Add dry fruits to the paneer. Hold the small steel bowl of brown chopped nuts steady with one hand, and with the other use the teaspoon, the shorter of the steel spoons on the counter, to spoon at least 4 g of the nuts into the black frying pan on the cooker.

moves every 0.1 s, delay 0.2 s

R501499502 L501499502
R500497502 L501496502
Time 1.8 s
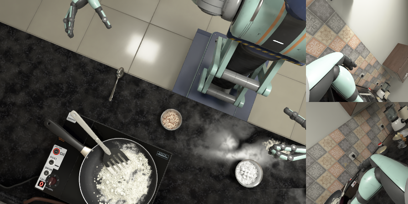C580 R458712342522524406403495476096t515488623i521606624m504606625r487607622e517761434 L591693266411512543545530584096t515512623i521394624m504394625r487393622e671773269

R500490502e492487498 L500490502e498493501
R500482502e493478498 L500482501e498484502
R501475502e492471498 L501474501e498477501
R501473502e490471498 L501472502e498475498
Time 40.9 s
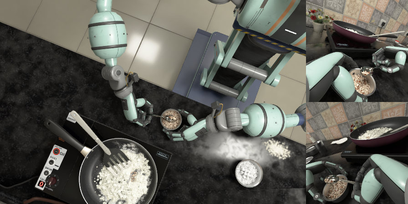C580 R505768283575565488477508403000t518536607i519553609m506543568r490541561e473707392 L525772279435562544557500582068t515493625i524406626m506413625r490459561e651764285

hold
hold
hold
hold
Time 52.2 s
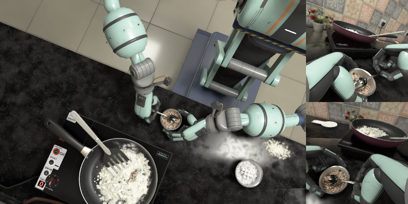C580 R508769286539592492458510410000t518536607i519553609m506543568r490541561e471701389 L525772279435562544557500582068t515493625i523406625m506413625r490459561e651764285

R491490498505500515500
R497496499504500513500 Lt501496500i501501500
R503501499503500509500
R509503499
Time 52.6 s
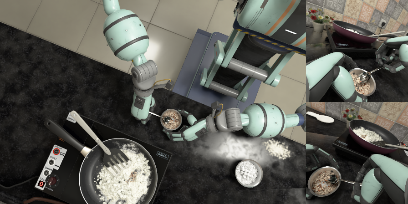C580 R503765285521598498456508410000t518536607i519553609m506543568r490541561e471701386 L525772279435562544557500582068t515493625i523406625m506413625r490459561e651764285

R511503498500500499500
R512502498499500497500
R510502499498501496500
R504505501497500491500
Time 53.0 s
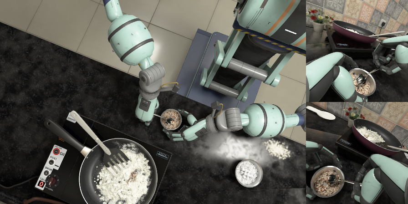C580 R507767283518598500456508410000t518536607i519553609m506543568r490541561e471704381 L525772279435562544557500582068t515493625i524406625m506413625r490459561e651764285

R498508502495500486500
R495506503494501485500
R497502503494500485500
R498500503494500485500
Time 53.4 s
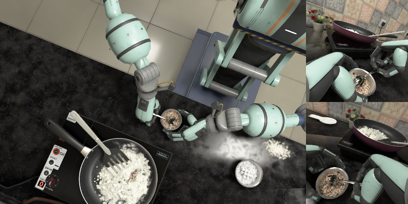C580 R508769283532595495457510410000t518536607i519553609m506543568r490541561e471704384 L525772279435562544557500582068t515493625i524406625m506413625r490459561e651764285

R497499502493501484500
R497500503493500483500
R497499504493500483500
R496499504494501485500
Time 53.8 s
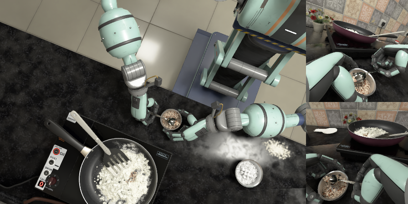C580 R507769283553584487460511409000t518536607i519553609m506543568r490541561e472701390 L525772279435562544557500582068t515493625i524406625m506413625r490459561e651764285

R496499505495501487500
R497498505496500489500
R499498504497500493500
hold
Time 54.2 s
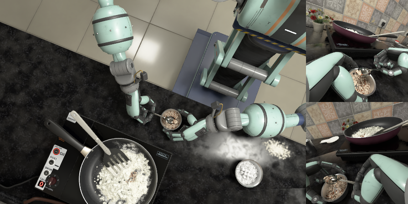C580 R506769285570569480462512408000t518536607i519553609m506543568r490541561e472700394 L525772279435562544557500582068t515493625i524406625m506413625r490459561e651764285

R501498501
hold
hold
hold
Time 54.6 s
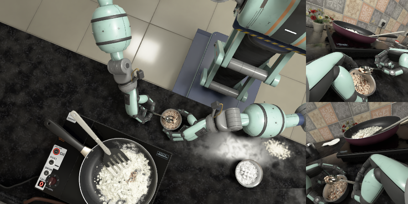C580 R506768285572566479463512408000t518536607i519553609m506543568r490541561e473700395 L525772279435562544557500582068t515493625i524406625m506413625r490459561e651764285

hold
R500491503500505500500
R499483503500510500500
R498479504500513500500
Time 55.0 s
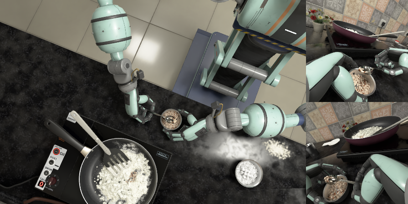C580 R506768285572566479462512408000t518536607i519553609m506543568r490541561e473700394 L525772279435562544557500582068t515493625i524406625m506413625r490459561e651764285

R499481504500513500500
R499483503500512500500
R499484501500512500500
R498485499499513501500
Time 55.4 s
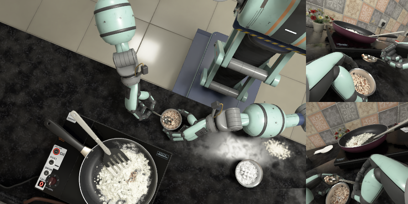C580 R504760285567566466446512417000t518536607i519553609m506543568r490541561e474695400 L525772279435562544557500582068t515493625i524406625m506413625r490459561e651764285

R496486497498515502500
R494487492497516503500
R491486487497517504500
R489487483497517505500
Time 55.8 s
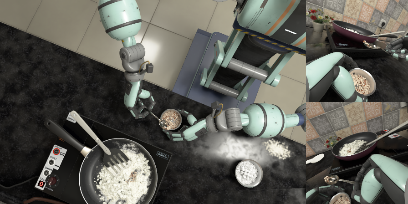C580 R502753283557567452430509429000t518536607i519553609m506543568r490541561e474692402 L525772279435562544557500582068t515493625i524406625m506413625r490459561e651764285

R488488481497517506500
R487489480499517506500
R485491479501517506500
R482492475502517507500
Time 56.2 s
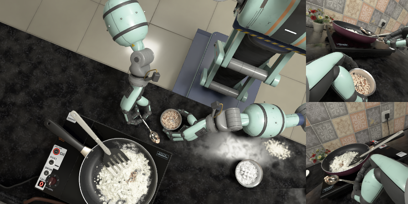C580 R496748275538568437414501449000t518536607i519553609m506543568r490541561e473696397 L525772279435562544557500582068t515493625i524406625m506413625r490459561e651764285

R478492470503516508500
R476493467504516508500e499521442
R476493467505515508500
R480493471506514510500
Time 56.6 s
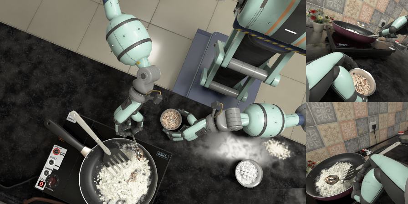C580 R486744262515573433405493471000t518536607i519553609m506543568r490541561e471705382 L525772279435562544557500582068t515493625i524406625m506413625r490459561e651764285

R487494478506512513500
R494494485506508515500
R499495492506504516500
R501495496506501517500
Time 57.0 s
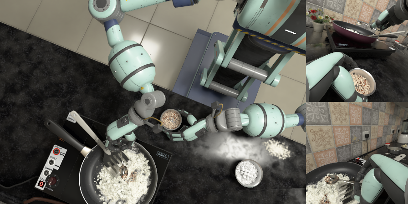C580 R478742251490578439403479489000t518536607i519553609m506543568r490541561e472710362 L525772279435562544557500583068t515493625i524406625m506413625r490459561e651764285

R502496497505498517500
R502497497505496517500e505501481
R502497498505495517500
R503497498506493516500
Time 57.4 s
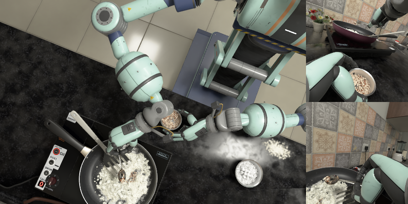C580 R477740248468578446413454485000t518536607i519553609m506543568r490541561e475711352 L525772279435562544557500582068t515493625i524406625m506413625r490459561e651764285

R503497497506492516500
R502497497507492515500
R502497498507493515500
R502497497507493514500e502496490
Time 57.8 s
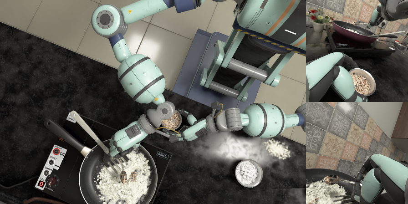C580 R478739246457574449426438473000t518536607i519553609m506543568r490541561e475711351 L525772279435562544557500582068t515493625i524406625m506413625r490459561e651764285

R502497496508493514500
R502496496509493514500
R503497497509492514500
R502497497509493514500
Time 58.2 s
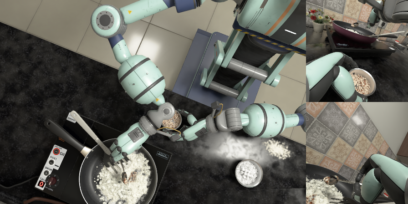C580 R478738245446570453444428458000t518536607i519553609m506543568r490541561e475709350 L525772279435562544557500582068t515493625i524406625m506413625r490459561e651764285

R502496497509493514500
R502497498506495510500
hold
hold
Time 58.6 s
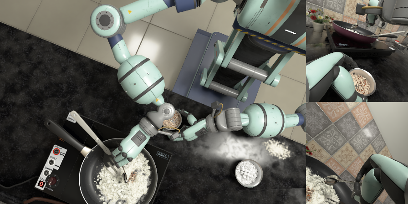C580 R478737243437563456465426443000t518536607i519553609m506543568r490541561e474707350 L525772279435562544557500582068t515493625i524406625m506413625r490459561e651764285

hold
hold
hold
R500493504499502493500
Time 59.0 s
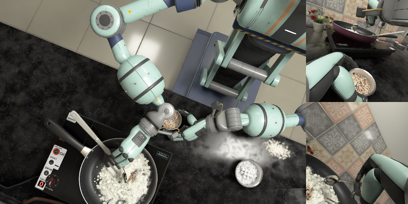C580 R478737243436563456466426443000t518536607i519553609m506543568r490541561e474707350 L525772279435562544557500582068t515493625i524406625m506413625r490459561e651764285

R499487506497504486500
R500485509496505483500e500493497
R502488511496505483500e499493499
R503490513497504483500
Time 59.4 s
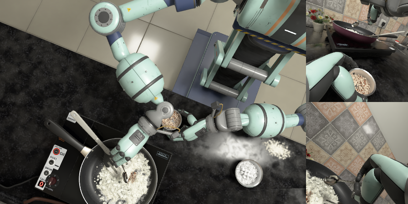C580 R478734245446572456451431447000t518536607i519553609m506543568r490541561e473705352 L525772279435562544557500582068t515493625i524406625m506413625r490459561e651764285

R505494516499503483500
R508496524502500483500
R512498531505497484500
R515499538508495485500
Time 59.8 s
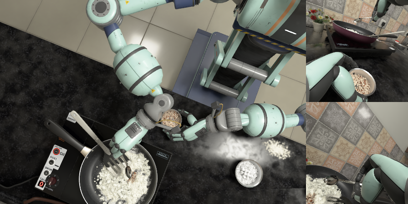C580 R481732251464583457433445450000t518536607i519553609m506543568r490541561e472702358 L525772279435562544557500582068t515493625i524406625m506413625r490459561e651764285

R517500542510494487500
R518500541511493488500
R517501537513492490500
R513504530514492492500
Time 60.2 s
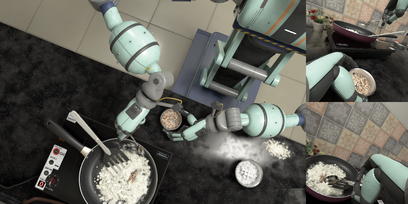C580 R487732266482592465429463440000t518536607i519553609m506543568r490541561e470699369 L525772279435562544557500582068t515493625i524406625m506413625r490459561e651764285

R510507524515492494500e500493501
R509513520516492496500
R508518517516492498500
R506524513516493499500
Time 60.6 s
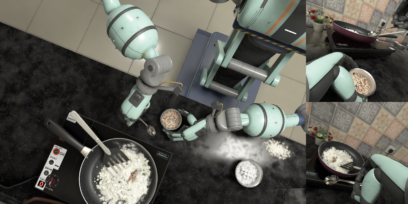C580 R493735279496599484434485426000t518536607i519553609m506543568r490541561e470695379 L525772279435562544557500582068t515493625i524406625m506413625r490459561e651764285

R505524509515493499500
R503515505510496499500
R501505503
R501500502500500500500
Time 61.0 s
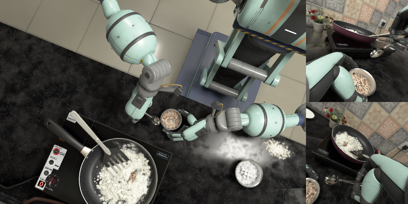C580 R495745284498600507442504418000t518536607i519553609m506543568r490541561e470696377 L525772279435562544557500582068t515493625i524406625m506413625r490459561e651764285

hold
R502499503500501500500
R508500507502507501500
R515501512503513501500
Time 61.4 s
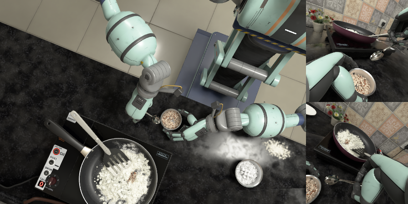C580 R496746285498600508442505418000t518536607i519553609m506543568r490541561e470696376 L525772279435562544557500582068t515493625i524406625m506413625r490459561e651764285

R517501513504516501500
R516502513504517501500
R515503511504517502500
R514505510505517502500
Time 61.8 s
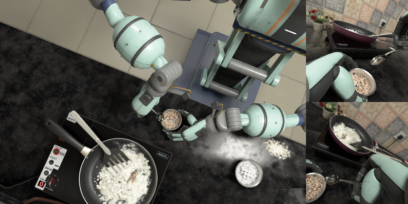C580 R501747289499599513428508431000t518536607i519553609m506543568r490541561e470697370 L525772279435562544557500582068t515493625i524406625m506413625r490459561e651764285

R516509509505516501500e505507466
R517514508504514501500e506502467
R514521505502509501500e505504475
R510527503e504510484
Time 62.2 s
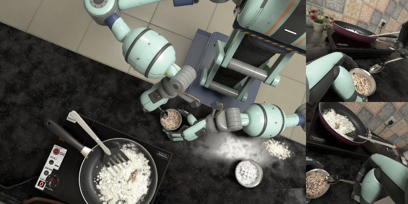C580 R507750293501598519413510451000t518536607i519553609m506543568r490541561e471699359 L525772279435562544557500582068t515493625i524406625m506413625r490459561e651764285

R505524502499500499500e503511493
R502518502498499498500e502508498
R502511500496500496500 Lt501496500i499501500
R504507497493500495500
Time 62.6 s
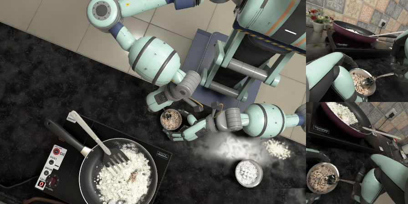C580 R511760294502598519411510456000t518536607i519553609m506543568r490541561e473702353 L525772279435562544557500582068t515493625i524406625m506413625r490459561e651764285

R505504495493500495500
R506502493494500496500
R506502493495500497500
R506503494495500496500
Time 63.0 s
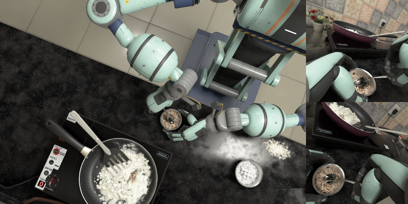C580 R512763292508599511412512455000t518536607i519553609m506543568r490541561e472703357 L525772279435562544557500582068t516493625i523406625m506413625r490459561e651764285

R502505499491500493500
R497508506487500491500
R495509509485500489500
R496509508485501489500
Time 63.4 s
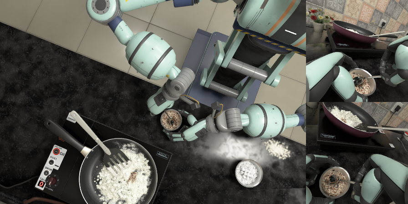C580 R514766289517599500413515453000t518536607i519553609m506543568r490541561e472705360 L525772279435562544557500582068t516493625i523406625m506413625r490459561e651764285

R497507506485501489500
R498505505486500490500
R497499504495500497500
R496493505505500504500
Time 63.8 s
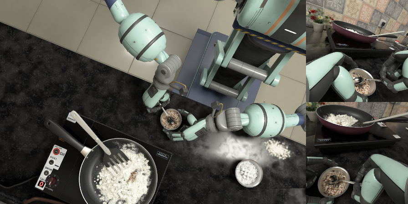C580 R513769291532592479415518450000t518536607i519553609m506543568r490541561e470704379 L525772279435562544557500582068t516493625i523406625m506413625r490459561e651764285

R496490504510500507500
R496490504511500508500
R496491504511500508500
R496492504510499508500
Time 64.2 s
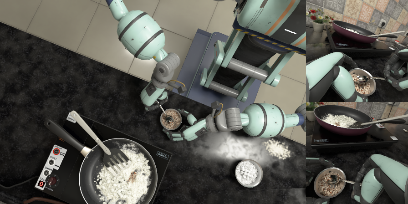C580 R511767292527595485414517451000t518536607i519553609m506543568r490541561e470702381 L525772279435562544557500582068t516493625i523406625m506413625r490459561e651764285

R499496501509499507500
R503501497507500506500
R506504494503501502500
R507504494498500498500
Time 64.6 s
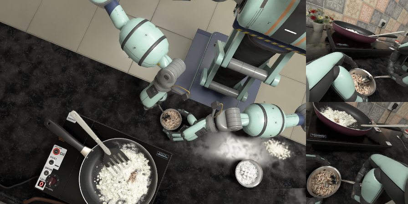C580 R509765293516599500413514453000t518536607i519553609m506543568r490541561e470704370 L525772279435562544557500582068t516493625i523406625m506413625r490459561e651764285

R508504494496500497500
R506504496494500496500
R502506499490500493500
R498508504487500491500
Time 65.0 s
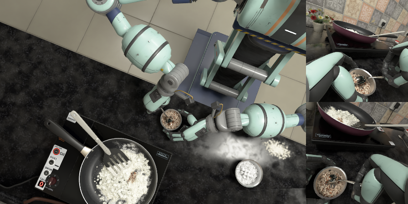C580 R512767290519598497413515453000t518536607i519553609m506543568r490541561e471705368 L525772279435562544557500582068t516493625i523406625m506413625r490459561e651764285

R497507506485500489500
R497504506486500490500
R499496509496500497500
R500491512507500505500
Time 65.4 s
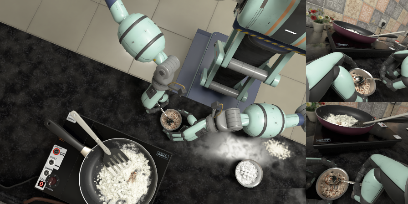C580 R512770290532592479415518450000t518536607i519553609m506543568r490541561e471704380 L525772279435562544557500582068t516493625i523406625m506413625r490459561e651764285

R501488512513500509500
R502490512513500510500
R502495506511500509500
R504501500508500506500
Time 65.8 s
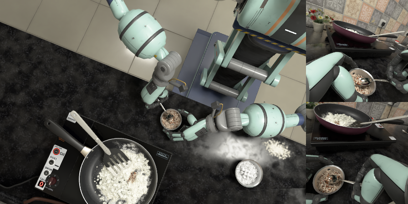C580 R511766295526596487414517451000t518536607i519553609m506543568r490541561e471703381 L525772279435562544557500582068t516493625i523406625m506413625r490459561e651764285

R505504495503500502500
R506504492498500499500
R506503492497500497500
R506502493496500497500
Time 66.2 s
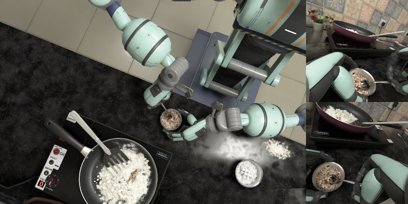C580 R513767294520598495413515453000t518536607i519553609m506543568r490541561e471706372 L525772279435562544557500582068t516493625i523406625m506413625r490459561e651764285

R502505498492500494500
R499508503487500491500
R498506506486500490500
R499502506487500491500
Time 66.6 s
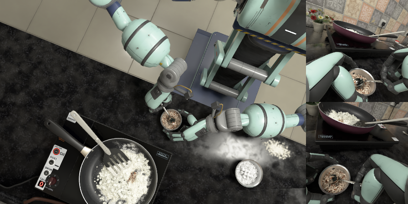C580 R514769291526595487414517451000t518536607i519553609m506543568r490541561e471706373 L525772279435562544557500582068t516493624i523406625m506413625r490459561e651764285

R498500504487500491500
R498500504486500489500
R497500504485501489500
R497499504484501489500
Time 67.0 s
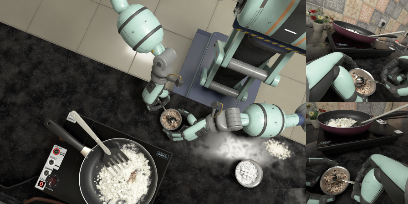C580 R514770292540586469417519447000t518536607i519553609m506543568r490541561e471703388 L525772279435562544557500582068t516493625i523406625m506413625r490459561e651764285

R495498504484500489500
R493498504486500489500
R495499504492500493500
hold
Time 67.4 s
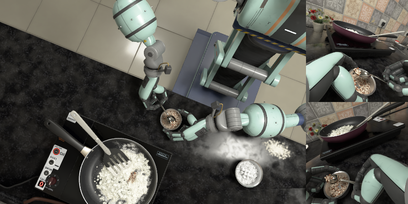C580 R512769292552569451420520443000t518536607i519553609m506543568r490541561e473698399 L525772279435562544557500582068t516493625i523406625m506413625r490459561e651764285

R501500501499500500500
hold
R501500502
hold
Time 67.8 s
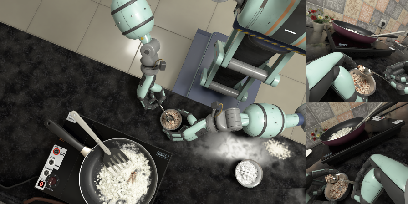C580 R511768292555565448421521442000t518536607i519553609m506543568r490541561e474696401 L525772279435562544557500582068t516493625i523406625m506413625r490459561e651764285

hold
hold
R501501502
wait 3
R499482497500505500500
R496464492500511500500
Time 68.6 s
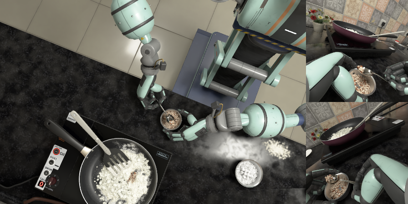C580 R511768292555565448421521442000t518536607i519553609m506543568r490541561e474696401 L525772279435562544557500582068t516493625i523406625m506413625r490459561e651764285

R491461485499514502500
R486468478499514505500
R482475472498513507500
R479480469498512508500e491516459
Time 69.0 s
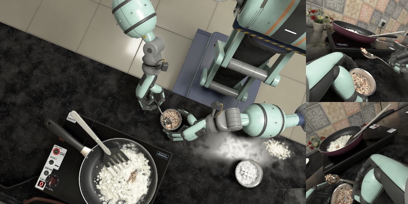C580 R509757288547565440414520453000t518536607i519553609m506543568r490541561e474695401 L525772279435562544557500582068t516493625i523406625m506413625r490459561e651764285

R476484467499512509500e492515454
R475486467501511509500e494515453
R474490468503509508500
R473491468503508508500
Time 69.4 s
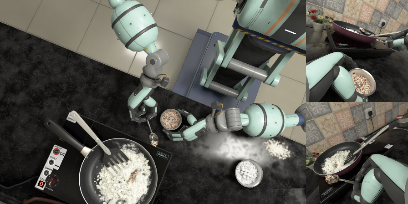C580 R497747273525568432404507472000t518536607i519553609m506543568r490541561e471701384 L525772279435562544557500582068t516493625i523406625m506413625r490459561e651764285

R472492467504507507500
R473493468505507508500
R477493472507506510500
R484493477508505513500
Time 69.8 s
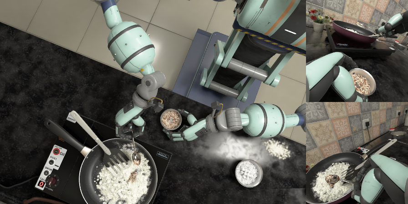C580 R485744258510575434402498483000t518536607i519553609m506543568r490541561e471704369 L525772279435562544557500583068t516493625i523406625m506413625r490459561e651764285

R493492485507503515500
R499494492506501517500e506501468
R501496496505498517500 Lt499496500i501502501
R502496497505497517500
